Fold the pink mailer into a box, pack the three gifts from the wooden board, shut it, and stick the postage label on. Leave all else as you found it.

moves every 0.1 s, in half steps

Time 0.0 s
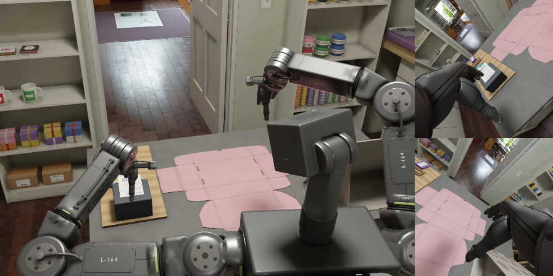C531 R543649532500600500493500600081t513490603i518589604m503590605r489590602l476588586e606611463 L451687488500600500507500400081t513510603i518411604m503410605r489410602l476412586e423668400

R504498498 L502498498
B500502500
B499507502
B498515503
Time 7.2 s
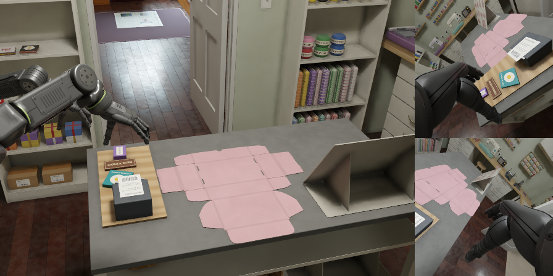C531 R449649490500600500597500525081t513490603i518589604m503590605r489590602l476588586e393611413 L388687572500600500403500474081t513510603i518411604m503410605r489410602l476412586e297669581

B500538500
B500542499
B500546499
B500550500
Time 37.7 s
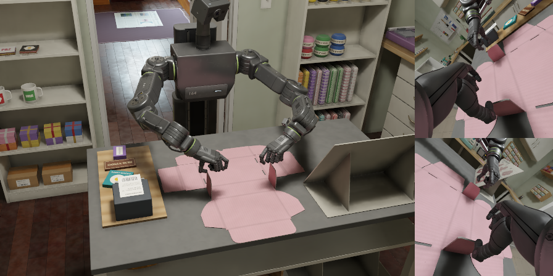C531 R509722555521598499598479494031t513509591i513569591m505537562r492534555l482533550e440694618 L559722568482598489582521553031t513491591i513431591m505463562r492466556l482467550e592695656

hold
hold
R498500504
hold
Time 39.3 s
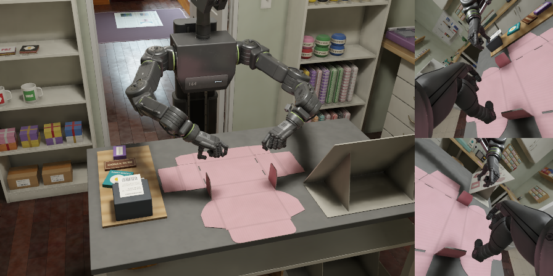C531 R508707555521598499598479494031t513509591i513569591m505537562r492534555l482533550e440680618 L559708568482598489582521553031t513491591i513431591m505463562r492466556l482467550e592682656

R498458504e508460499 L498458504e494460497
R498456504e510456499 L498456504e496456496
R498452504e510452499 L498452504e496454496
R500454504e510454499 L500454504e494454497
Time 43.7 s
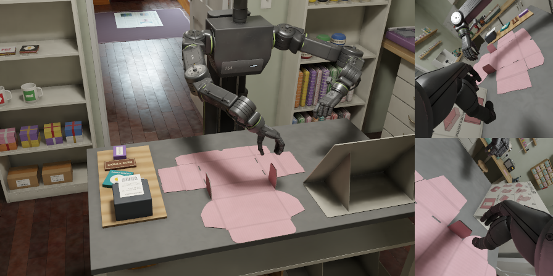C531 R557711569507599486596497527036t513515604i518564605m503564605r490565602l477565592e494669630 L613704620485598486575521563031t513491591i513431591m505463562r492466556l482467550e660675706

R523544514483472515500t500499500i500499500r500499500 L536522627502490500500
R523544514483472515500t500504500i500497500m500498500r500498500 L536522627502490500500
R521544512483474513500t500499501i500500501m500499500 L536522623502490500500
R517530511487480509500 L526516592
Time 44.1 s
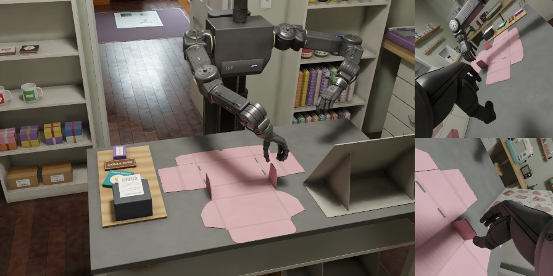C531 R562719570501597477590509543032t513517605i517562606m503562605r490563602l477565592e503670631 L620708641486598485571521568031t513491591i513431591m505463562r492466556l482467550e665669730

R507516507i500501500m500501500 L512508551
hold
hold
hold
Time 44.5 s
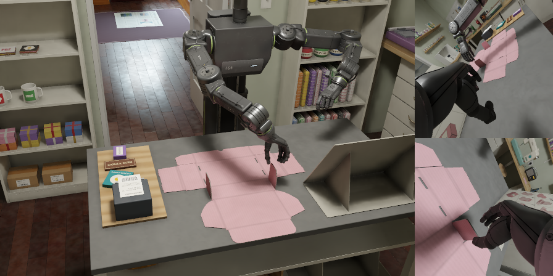C531 R562720570501597475589511545034t513516605i518563605m503563605r490563602l477565592e505671632 L621709645486598485570520568031t513491591i513431591m505463562r492466556l482467550e666665736

hold
hold
R496496504
R494496504 L496498504
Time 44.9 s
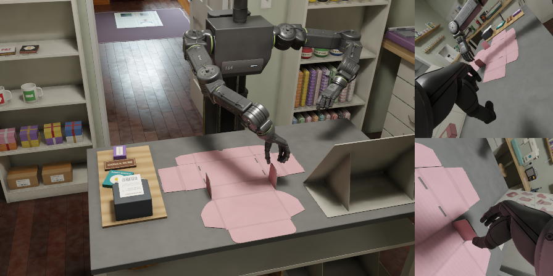C531 R563720570500597475589511545034t513516605i518563605m503563605r490563602l477565592e505671632 L621709645486598486570520568031t513491591i513431591m505463562r492466556l482467550e666665736

hold
hold
hold
hold
R498516504t500506500i500495500m500495500r500495500l500496500
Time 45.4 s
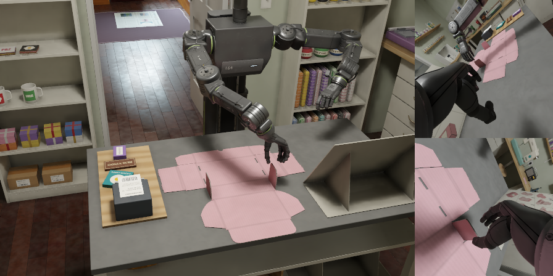C531 R562720571500597475589511545034t513516605i518563605m503563605r490563602l477565592e504671631 L621709645486598486570520568031t513491591i513431591m505463562r492466556l482467550e666665737

R500532504500500502500r500494500
R500544504i500495500m500495500l500496500
R500548504t500509498i500495499m500497499l500497500
R500548504498502500500t500501500i500499500m500499500
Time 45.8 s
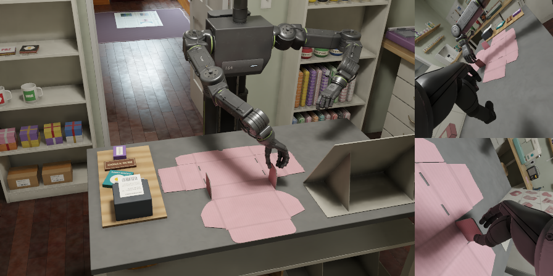C531 R563727570500597475589512545022t513523605i517557605m503557605r490557602l477560592e509673633 L621709645486598486570520568031t513491591i513431591m505463562r492466556l482467550e666665737

R500544506t500499500
R499530508
hold
hold
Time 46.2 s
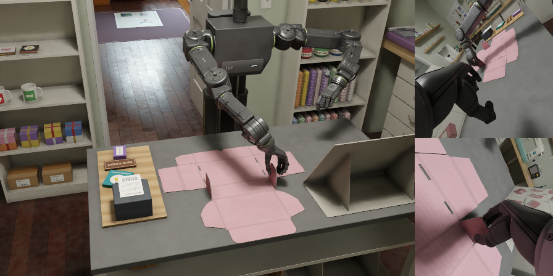C531 R563733571499597475589512544022t513522605i518557605m503557605r490557602l477559592e512675634 L621709645486598486570520568031t513491591i513431591m505463562r492466556l482467550e666665737

hold
hold
hold
Rt500505500i500495500m500495500r500494500l500495500
hold
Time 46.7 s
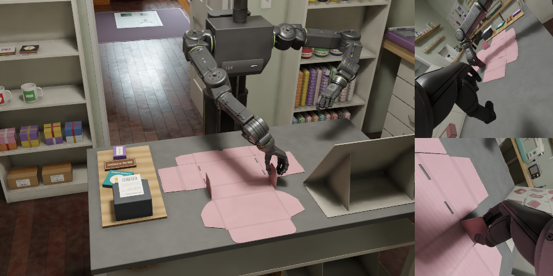C531 R563733571499597474589512544018t513524605i518555606m503555606r490554603l477557592e511675634 L621709645486598486570520568031t513491591i513431591m505463562r492466556l482467550e666665737

Rt500505500i500494500m500494500r500494500l500495500
Rt500505500i500494500m500494500r500494500l500494500
Rt500505500i500494500m500494500r500494500l500494500
Rt500505500i500494500m500494500r500494500l500494500
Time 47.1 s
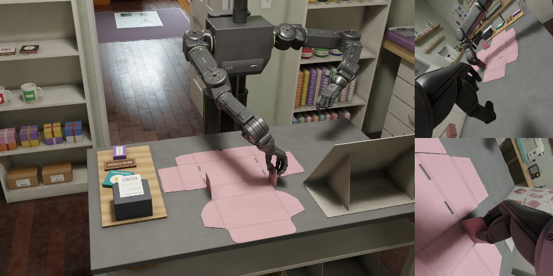C531 R563733571499597474589512544005t513530605i518548606m503548606r489547603l477550592e511675634 L621709645486598486570520568031t513491591i513431591m505463562r492466556l482467550e666665737

Rt500505500i500494500m500494500r500494499l500494500
Rt500505500i500495500m500495500l500495500
Rt500508497i500494498m500498499r500495500l501494500
Rt503523488i499487493m500495496
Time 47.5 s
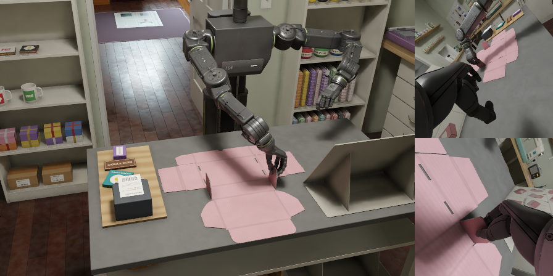C531 R563733571499597474589512544000t513532605i518545606m503543605r489541602l477543592e511675634 L621709645486598486570520568031t513491591i513431591m505463562r492466556l482467550e666665737

Rt505535478i498480489m501492494
Rt505537475i498477487m501491494r501494497
Rt505535477i497476487m501490494r502492496l500499500
hold
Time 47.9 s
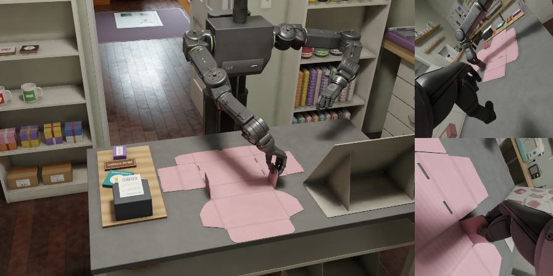C531 R563733571499597474589512544000t514535604i518545606m505543604r489540603l477541592e511675634 L621709645486598486570520568031t513491591i513431591m505463562r492466556l482467550e666665737

R496496504500504500500
R497494510500508500500t504535477
R496494524500518500500e414520481
R495496543500528500500e386522481
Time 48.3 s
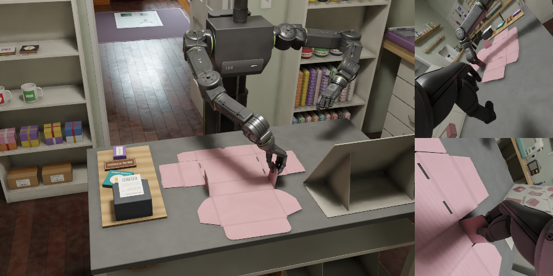C531 R563732572497597474591513538000t514535604i518545606m506543604r490540603l477541592e505677633 L621709645486598486570520568031t513491591i513431591m505463562r492466556l482467550e666665737

R491500561500540500500
R488500577500552498500
R483498584500560498500
R475498586502568496500
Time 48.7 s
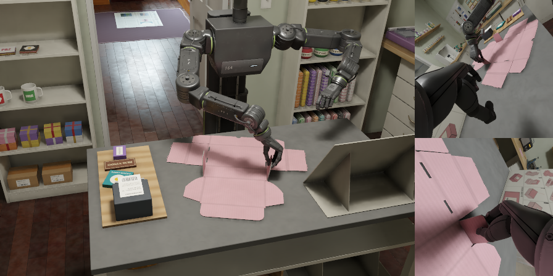C531 R561732585489596476599514508000t515535604i518545606m505543604r490539602l477541592e484678631 L621709645486598486570520568031t513491591i513431591m505463562r492466556l482467550e666665737

R468498579502570496500
R460500572502572498500
R453498560502572498500
R446498549502572500500t503535477m499491495r501493496
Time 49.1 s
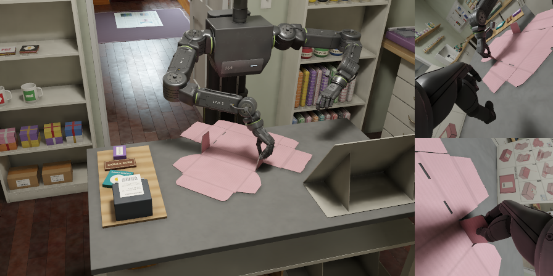C531 R554732597481597483593512466000t515535604i518545606m506543604r490539602l477541592e471678633 L621709645486598486570520568031t513491591i513431591m505463562r492466556l482467550e666665737

R441498537500572500500
R436498527500574500500
R433498519500574500500r502495497e473500508
R429500514502574500500e472482504
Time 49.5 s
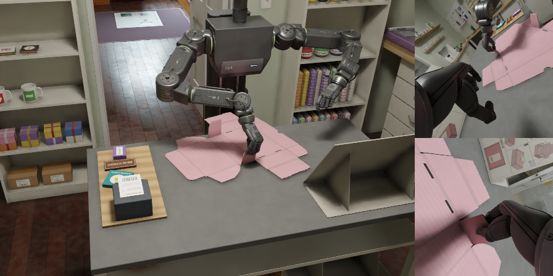C531 R543732602476597492570512430000t515535604i518545606m507543604r489538602l477541592e463679635 L621709645486598486570520568031t513491591i513431591m505463562r492466556l482467550e666665737

R428500508502572502500e478462498
R428500506500572502500e487446493
R430498506500574502500e495438490
R433498510500574502500r502493496e501434490
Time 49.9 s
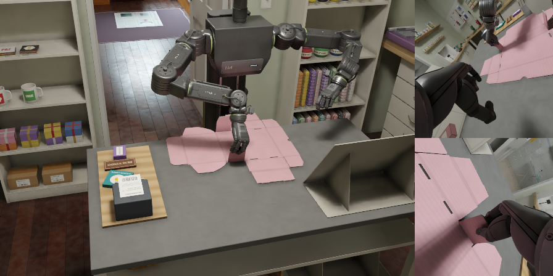C531 R531733604476597503535512407000t515535604i518545606m507543604r489539602l477541592e460671635 L621708645486598486570520568031t513491591i513431591m505463562r492466556l482467550e666665737

R439498513502574502500e513422487
R443498519502572502500e529406486 Le500506498
R450498524502574502500e543400486
R456496532500574504500e555404489
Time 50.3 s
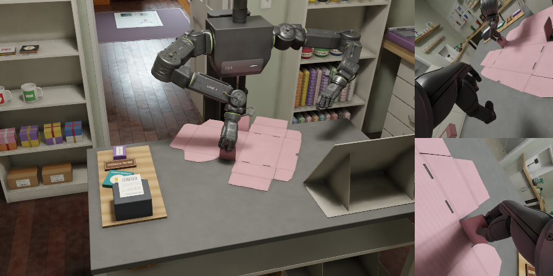C531 R522733608480597514493512401000t515535604i518545606m507542604r488538601l477541592e463657633 L621709645486598486570520568031t513491591i513431591m505463562r492466556l482467550e666666737

R467496543500574504500e565414491 Le502498498
R478494552500574504500e572426494
R491496561500574502500e576440496
R502496570502574502500t502535477i497476486m497490495r503493496e584444501
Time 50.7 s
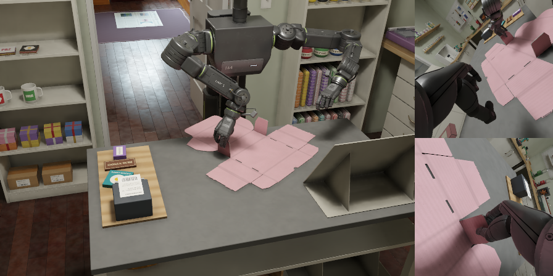C531 R520733617487597521451512414000t515535604i518545606m507542604r488537601l477541592e473644632 L621709645486598486570520568031t513491591i513431591m505463562r492466556l482467550e666665737

R512496577502572502500e591450505
R523496582502570502500e593456508
R529496580502564502500e589464511
R530498570502556502500e575478510
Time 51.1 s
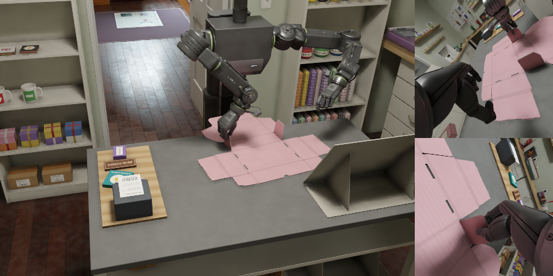C531 R524733631496597524421512440000t515534604i518545606m507542605r488537601l477541592e488636633 L621708645486598486570520568031t513491591i513431591m505463562r492466556l482467550e666665737

R527498556502544502500
R519498541502532502500t501535477r503492495
R512498527502520500500
Rr502494496
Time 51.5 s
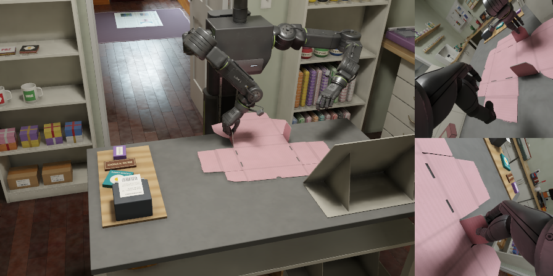C531 R528732638500597525412512455000t515534604i518544606m507542604r493538601l477541592e495635633 L621709645486598486570520568031t513491591i513431591m505463562r492466556l482467550e666665737

R502498506r498499498
Rr498500499
Rr500497498
Rm497490494r501495497
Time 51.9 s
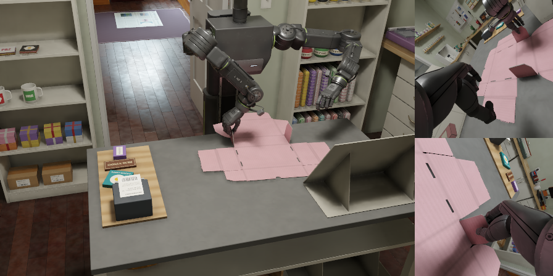C531 R528732638501597525411512456000t515534604i518545606m507542605r491538601l477541592e495635633 L621709645486598486570520568031t513491591i513431591m505463562r492466556l482467550e666665737

hold
Rr500497498
R498500498
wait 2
R498500500
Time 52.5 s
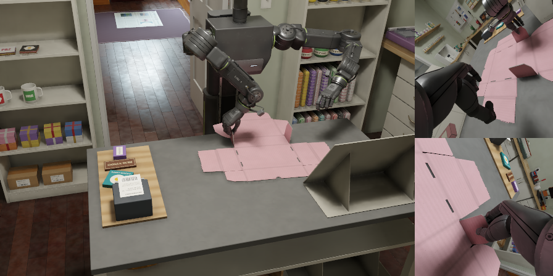C531 R528733638501597526411512456000t515534604i518545606m507542605r490538601l477541592e495635633 L621709645486598486570520568031t513491591i513431591m505463562r492466556l482467550e666665737

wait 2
Rt499521490i498486494m497493496r500498499
Rt500502500i500499500m500499500r500499500
Rt500499500i501501500m501501500r500501500l500501500
Rt501499500i503501500m502502500r500502500l500502500
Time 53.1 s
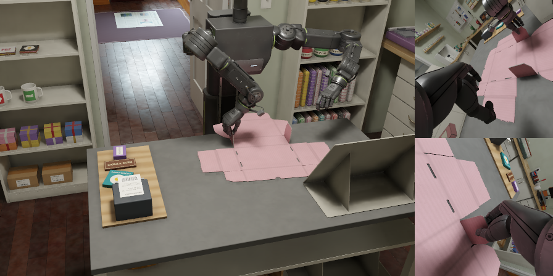C531 R528733638501597526411512455000t515532605i517546606m506543605r490539601l477541592e495635633 L621709645486598486570520568031t513491591i513431591m505463562r492466556l482467550e666665737

Rt500499499i501502499m501502499r500503500l500503500
Rt500498499i500502499m501502499r500503500l500503500
Rt498492500i500509499m500508500r500509500l500512500
Rt498486500i500516499m499512500r500517501l500516500
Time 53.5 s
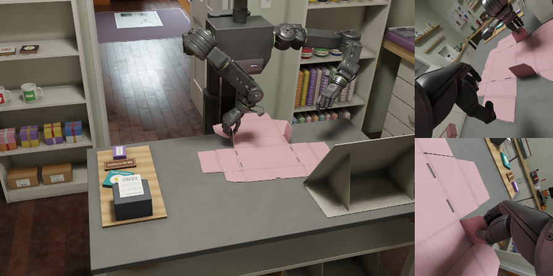C531 R528733638501597526411512455006t515529604i518549605m508547605r490543601l477546592e495635633 L621709645486598486570520568031t513491591i513431591m505463562r492466556l482467550e666665737

Rt498485501i500517500m498514501r500520501l500517500
Rt499490500i499510500m498510500l500510500
Rm499507500r499508500l500508499
Ri499500501m498504500
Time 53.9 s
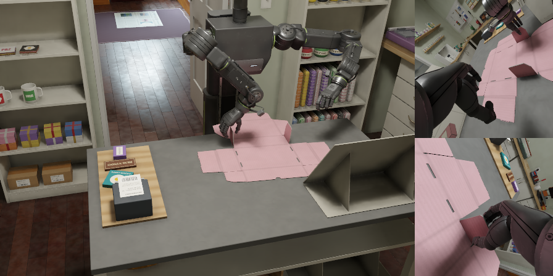C531 R528733638501597526411512455035t513516604i518564605m505562605r490563602l477562592e495635633 L621709645486598486570520568031t513491591i513431591m505463562r492466556l482467550e666665737

hold
hold
Rm499500500
hold
R498488502
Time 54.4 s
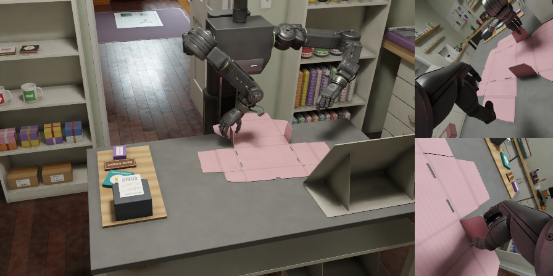C531 R528733638501597526411512456036t513515604i517564606m503564605r489564602l477566591e495635633 L621709645486598486570520568031t513491591i513431591m505463562r492466556l482467550e666665737

R498464502e501466512
R498442502e500442522
R496428502e496434528
R496436502e494444527
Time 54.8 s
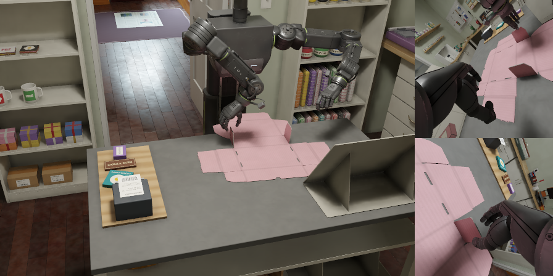C531 R528723638501597525411512456037t513515604i517564606m503564605r489564602l477566591e495627636 L621709645486598486570520568031t513491591i513431591m505463562r492466556l482467550e666665737

R498460502e497464518
hold
R498496500 L498498500
hold
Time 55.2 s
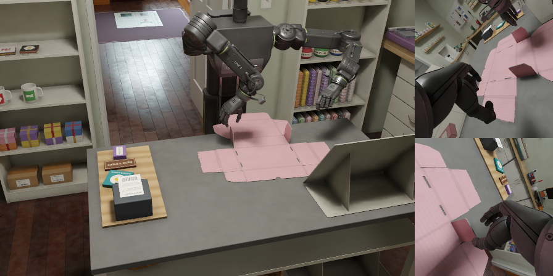C531 R528720638501597526411512456037t513515604i517564606m503564605r489564602l477566591e495622639 L621709645486598486570520568031t513491591i513431591m505463562r492466556l482467550e666665737

hold
Ri500501500
Rt499495501i499507501m500492496r500496499
Rt500486502i498516501m501482485r501485491l502489498
Rt500479500i496521499m501475469r502470472l505472487
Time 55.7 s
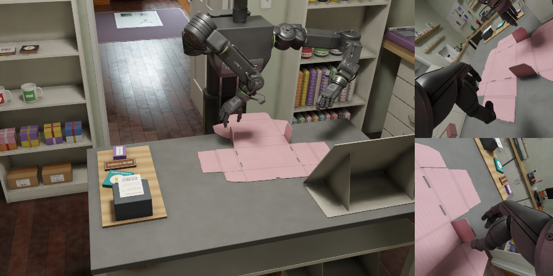C531 R528719638501597526411512456045t512506606i516576607m504550595r490553596l478559590e495622639 L621708645486598486570520568031t513491591i513431591m505463562r492466556l482467550e666665737

Rt500480498i496517497m502482464r502474463l506468468
Rr502487465l503479465
Rm501499489r501498483l500495475
Rm500500496l500501488
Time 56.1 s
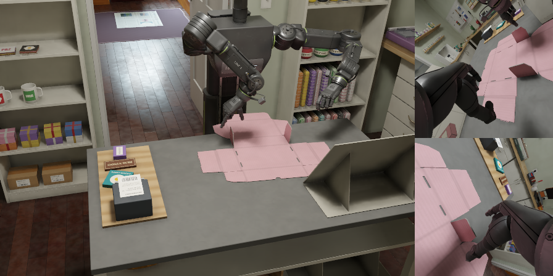C531 R528719638501597526411512456060t512490603i513588604m505537564r492533559l482532554e495622639 L621708645486598486570520568031t513491591i513431591m505463562r492466556l482467550e666665737

Ri500501500r500501497l500501495
R503500488502492498500t500508500i500496501 L490502501500502500500t501495500i501505500
R515500461505472494500t500512497i500490498r500500497 L472512500500508498500t501489499i501510500
R527502434509456489500t500514491i500488493 L456522500502514498500t500495500i500503500
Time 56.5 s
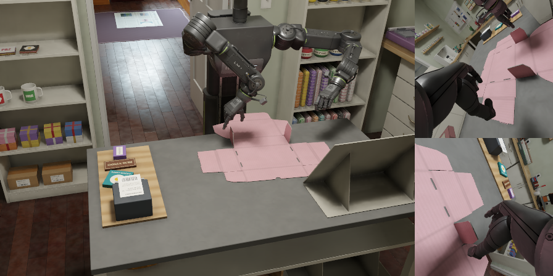C531 R530720634500596528416515448047t513499603i512580605m505537563r492534556l482533550e494623638 L618710645486598486572520566021t514484591i514437591m505463562r492466556l482467550e666666736

R531502415511446485500t500512487i500490489 L448526498502516496500t500491498i501509497m500500498r500500498l500500498
R533502409511444483500t500505493i500493489 L446524498502518496500t500501500i500503500m500501500r499500500l501500500
R533502409511442483500t500504495i500497494e485526487 L442520501502518496500t501500500i500504501m500500501l500500501
R531504409511442483500t500503499i500498500 L438518503502518498500t501501501m500500501r500500501l500500501
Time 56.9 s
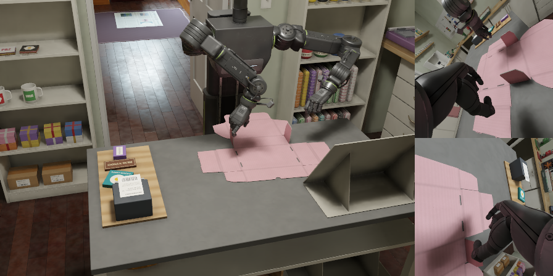C531 R536720618498594535440527425033t513508592i513571593m505537563r492534555l482533550e491627636 L609714645487598489579517558017t514482590i514441591m505464562r491466555l482467550e665671730

R531506409511442483500t500508498i501494500m500499498r500500498l501500498 L436516503502518498500t500497500e495522458
R531510407509442483500t500501500i500498500m500500499r499500500l501500500 L438516501502518498500t500493498i501508497m500500499r500500499l500500499e492520452
R528518405509442483500t500503500i500495498m500500498r500500499l500500499 L438520501502518496500t500499500i500501500m500499500r500499500l501500500
R526526406511442483500t500496500i500503498m500500501r500500501l500500501 L440524501502518496500t500499500i500499500m500500501r500500501
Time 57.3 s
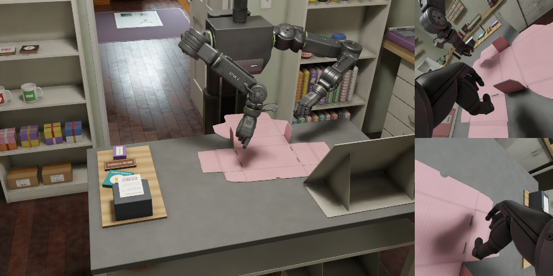C531 R541722602494591540471537412027t513512592i513566593m505537561r492533555l482533550e489635633 L599718645487599492585515550012t514478590i515445591m505463562r492466555l482467550e664674722

R527534408511442483500t500497499e498584478 L442526503504518496500t500501501m500500501r500500501
R523544412511442483500i500503499 L450530502504518498500
R519556416509442483500 L468542503502518498500
R515566418509442483500 L484552503502518498500
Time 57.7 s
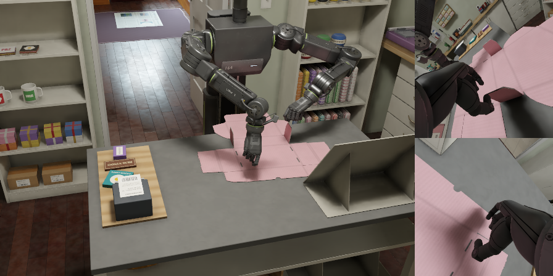C531 R545730587487589544507545411031t513509591i513569591m505537563r492534555l482533550e491649629 L591724645488599495591513540013t514479590i514442591m505463563r492466556l483467550e662679715

R516570420509442483500 L494560504502518496500
R513562435507452485500 L496550504502514496500
R505542461503470490500 L498532502
L498512502
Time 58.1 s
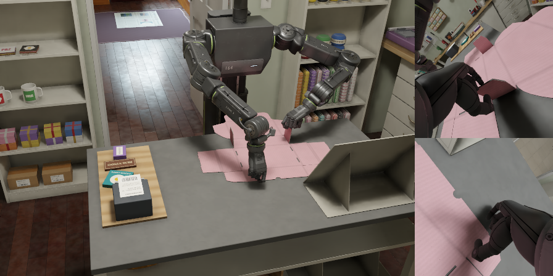C531 R547740576482588545532548419031t513509591i513569591m505537563r492534555l482533550e500666630 L591732645490599497594511534013t514479590i514442591m505463563r492466556l483467550e660683713

L498502502500502500500
L496498502
hold
hold
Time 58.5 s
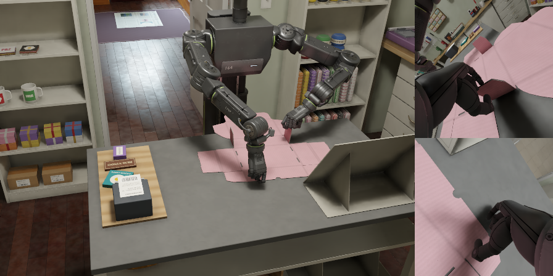C531 R547740576482588544533547418031t513509591i513569591m505537563r492534555l482533550e500667630 L591732646490599497594511533013t514479590i514442591m505463563r492466556l483467550e660683713

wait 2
R498498504
L498498500
R498498504
hold
